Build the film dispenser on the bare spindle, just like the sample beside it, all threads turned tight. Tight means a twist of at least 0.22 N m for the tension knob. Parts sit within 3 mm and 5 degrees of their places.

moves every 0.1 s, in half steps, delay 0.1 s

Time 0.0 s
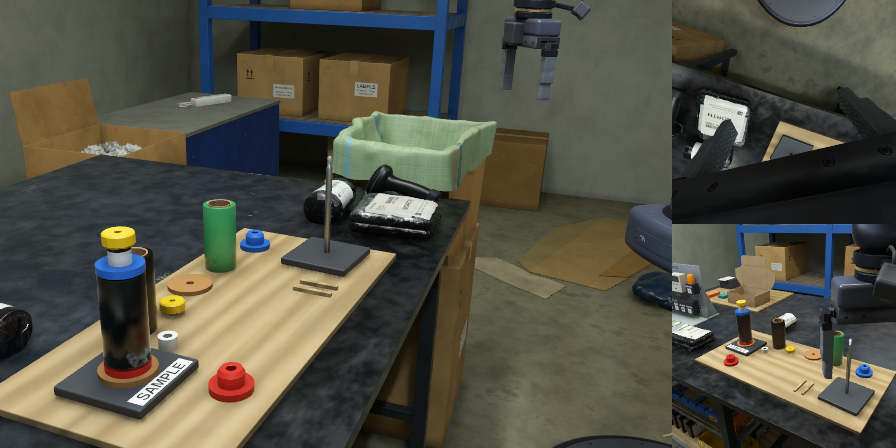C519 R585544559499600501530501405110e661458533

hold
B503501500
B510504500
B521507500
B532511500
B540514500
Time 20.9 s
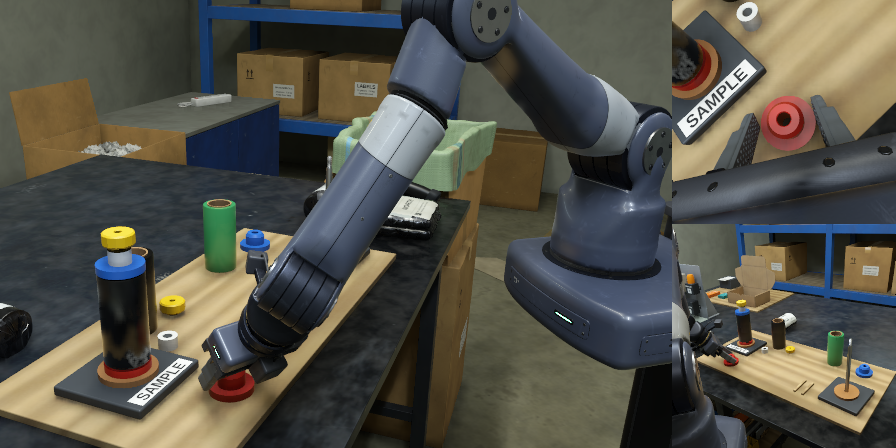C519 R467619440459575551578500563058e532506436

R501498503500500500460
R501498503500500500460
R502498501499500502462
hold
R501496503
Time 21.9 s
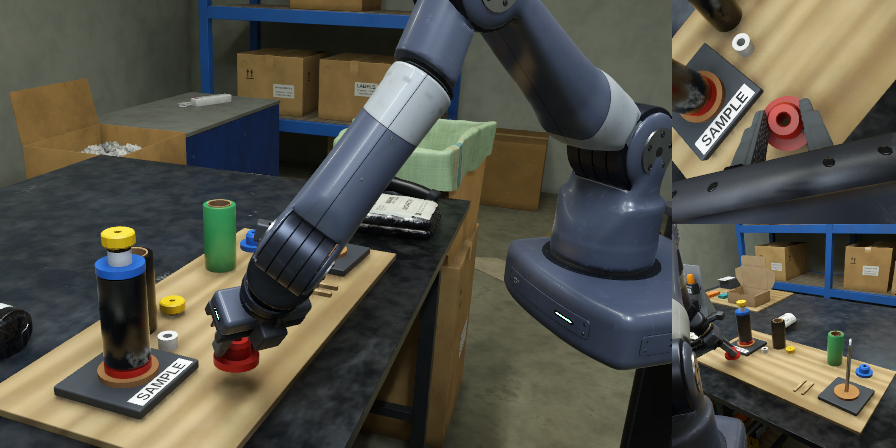C519 R469609446464578552586506550034e534499440

R536462577478572510500
R537470575480572510500
R536470572482570511500
R535470570483572514500
R533470567484572512500
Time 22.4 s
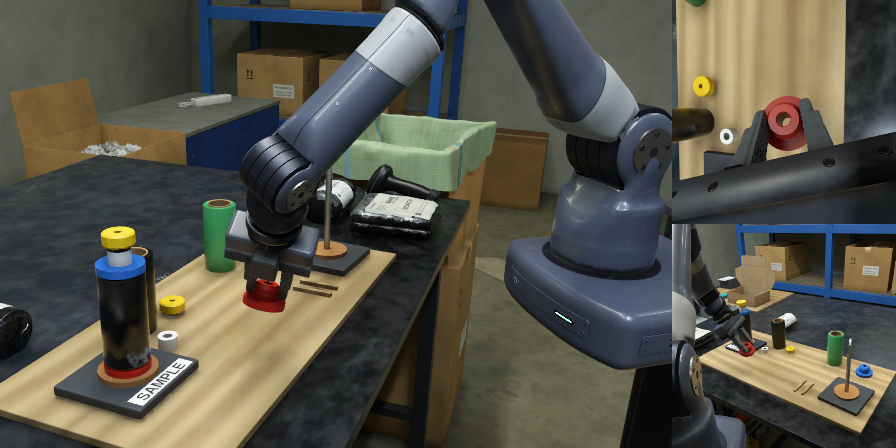C519 R479599466491586551597520484034e536488455

R531470567484574510500
R530472564484572510500
R532472565486572510500
R533472563489572509500
R531472562487574508500
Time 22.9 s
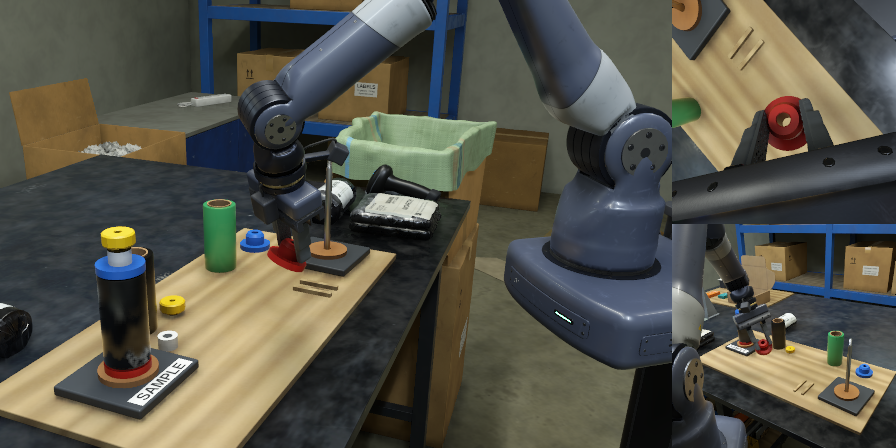C519 R487592484513593535560521423034e540480470

R527472559487574508500
R525472558489572507500
R525472558490574505500
R525472558488574505500
R525472558488572505500
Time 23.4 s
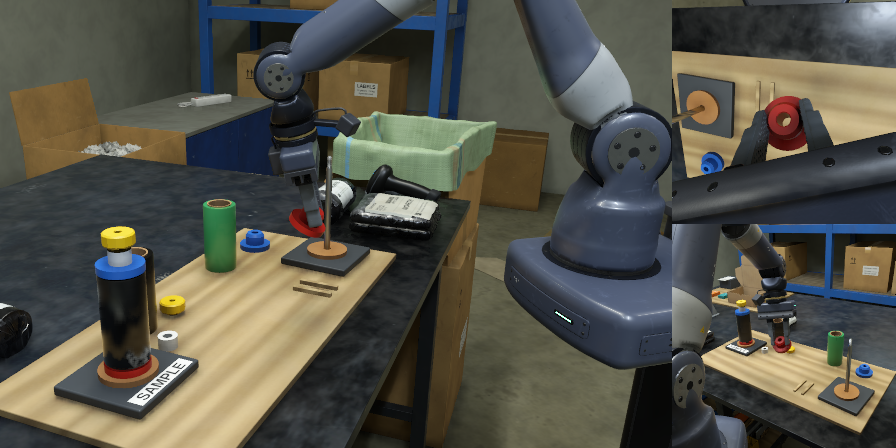C519 R494585500523597510493512401034e545475485

R526472557488572505500
R524472556487572502500
R521472559487572502500
R519470560487572502500
R519468560485574501500
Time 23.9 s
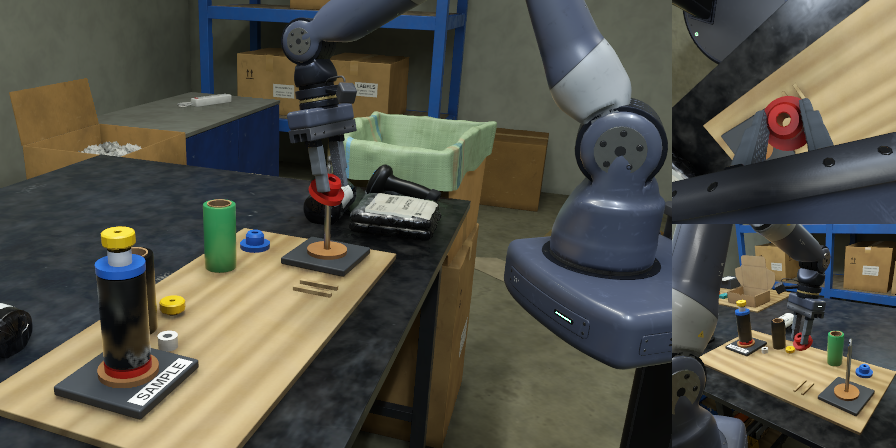C519 R501577516517597483431499428034e553472499

R520470561483574501500
R520470561481572500500
R520468561479572500500
R519468565479572500500
R519466567477570501500
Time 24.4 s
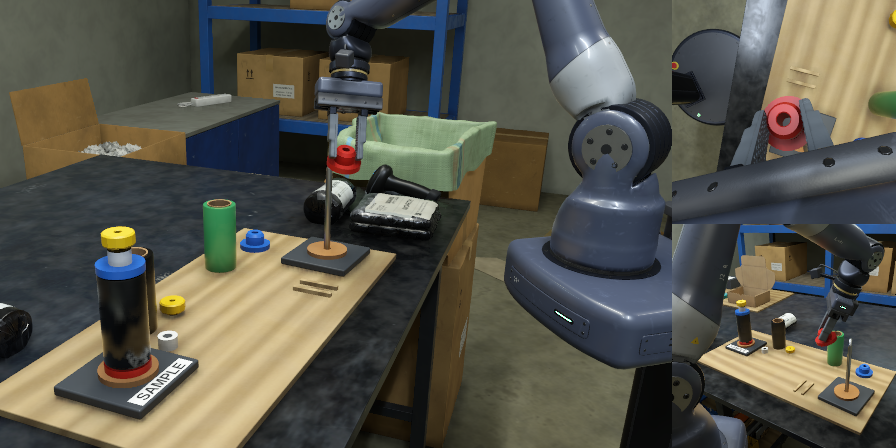C519 R506568533496591460401491491034e562471510

R517464571474570502500
R519464573472570502500
R517472571472562502500
R517480566474556502500
R511504545482538503500
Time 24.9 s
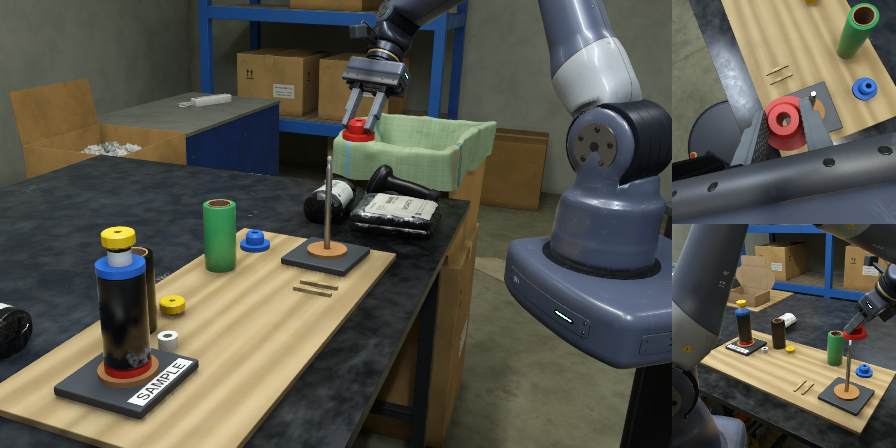C519 R511560553465579450416496554034e571472521

R506524521491520501500
R500520506
R502508501500502500500
hold
R501498498500500500500
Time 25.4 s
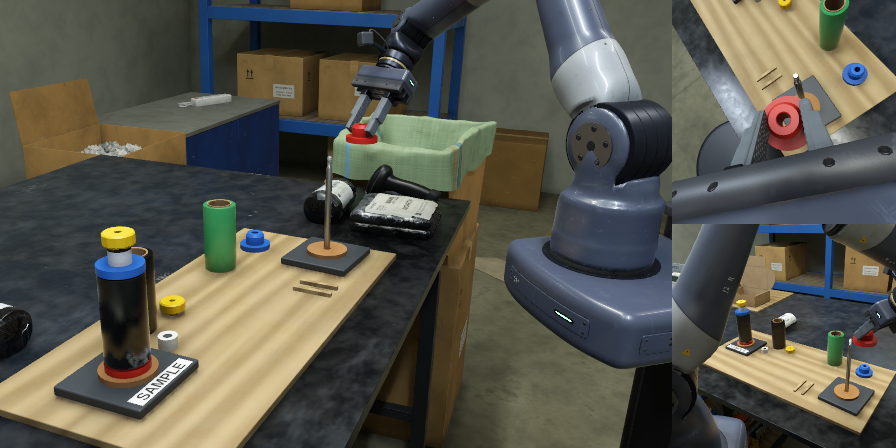C519 R512563558457576450424500565034e573474526

R497498497
R479502487
R458506474
R442508465
R440510464
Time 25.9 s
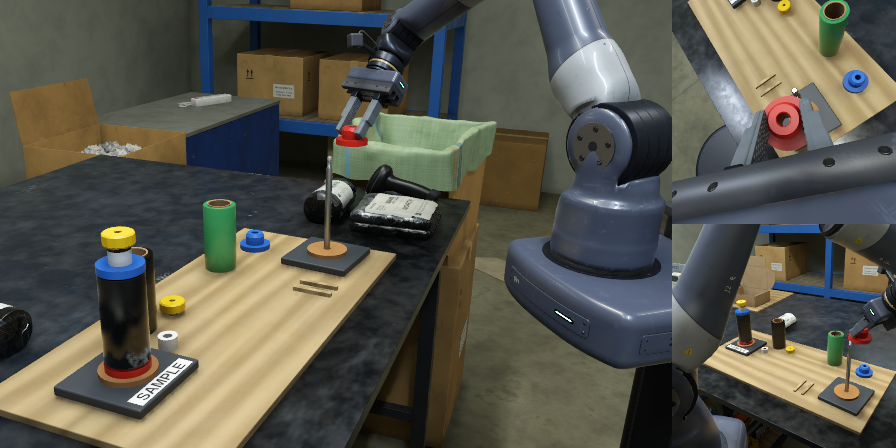C519 R505564554457576450424500565034e570474525

R458516474
R479522487
R493526496
R501528498
R503528499
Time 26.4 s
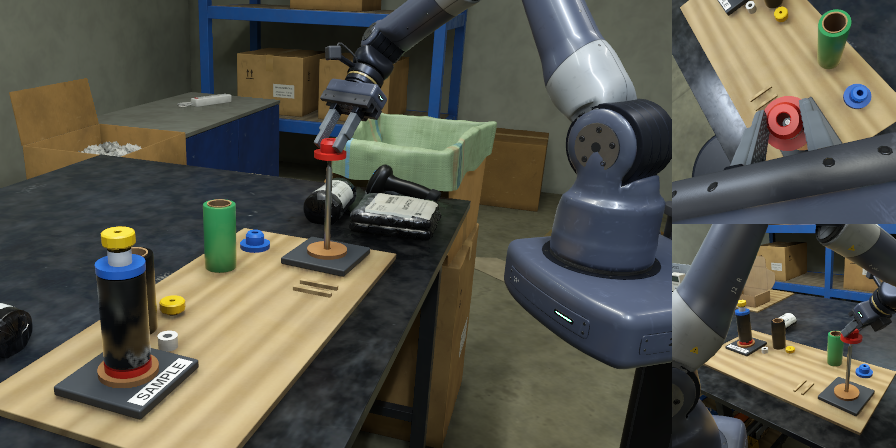C519 R497570550457575450424500565034e565477525

R503530499
R501540498
R501554498
R503568499
R504576499
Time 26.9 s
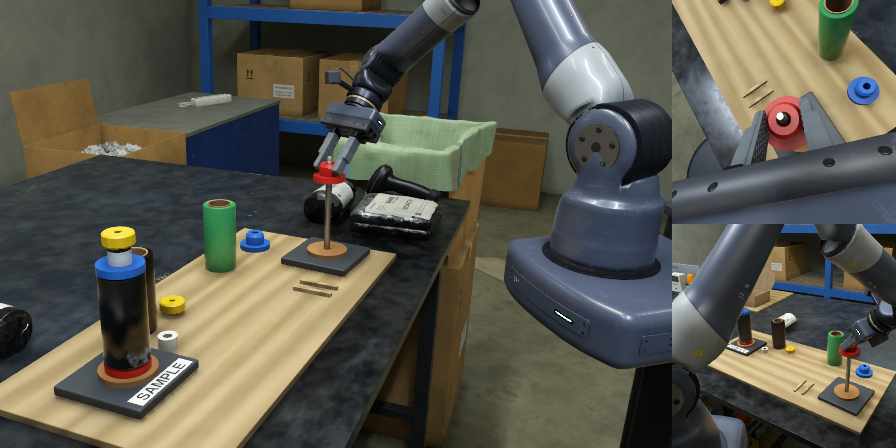C519 R497582549457575450424500565034e562481529

R504580499
R504582499
R504582499
R504578499
R504568499
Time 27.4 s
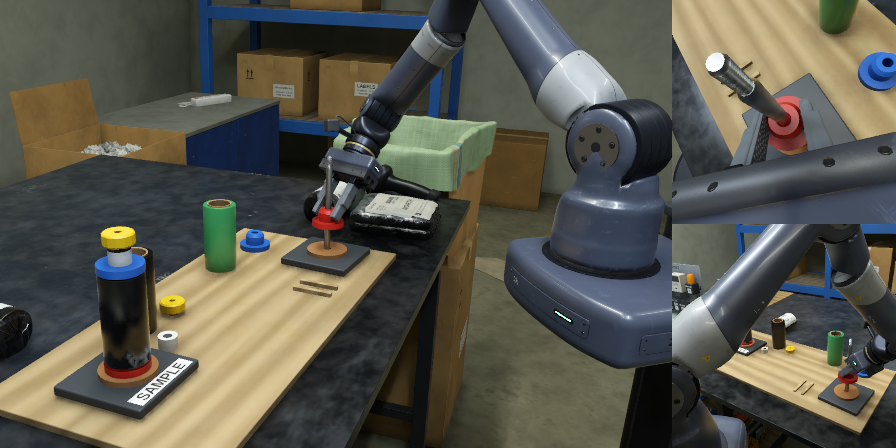C519 R497604550456575450424499565034e555492537

R504550499
R504526499
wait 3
R503498499500500500500
hold
hold
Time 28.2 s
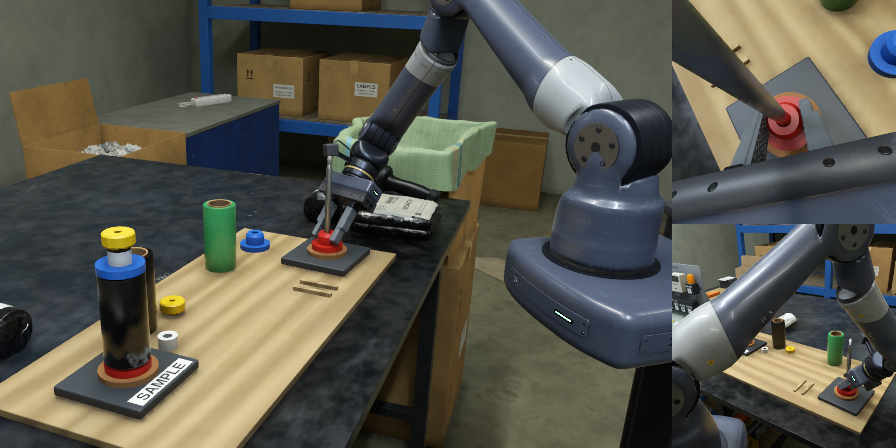C519 R497613550456575450424499565034e552500541

hold
R501498498500500500500
hold
hold
hold
R503498499500500500518
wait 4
